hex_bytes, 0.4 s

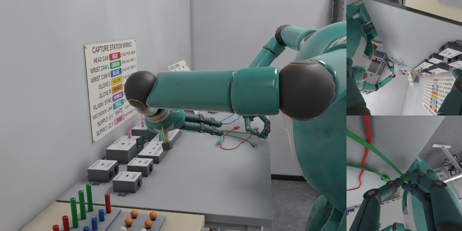R 346 436 1424, 25 68 -69, 96 -24 11, 3, tips 0 -12 144, 12 16 146, -12 1 144. L 8 274 864, 31 67 68, -95 25 18, 126, tips 0 101 126, 12 -102 129, -12 -102 128. Base. Camera 1275, -1 24 97, 100 3 0

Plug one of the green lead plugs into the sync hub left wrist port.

5726F44C28959CB687FFF8007E881280082D81180082980D800800800800800800000800800800800800800800800800800800800
